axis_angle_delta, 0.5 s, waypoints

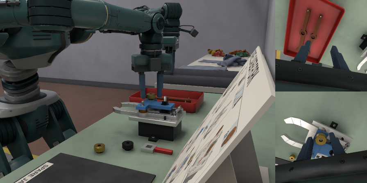R 465 19 105, 0 0 -100, 79 61 0, 41. L 460 242 152, 0 0 -100, 14 -99 0, 51. Base. Camera 727 -672 294, -40 89 -24, 91 40 -2

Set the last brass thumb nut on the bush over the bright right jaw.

right position: -1.9 -5.9 4.1; rotation: 0.01 0.01 1.00 29.3
left position: 0.0 0.0 0.0
base: 0.0 0.0 0.0
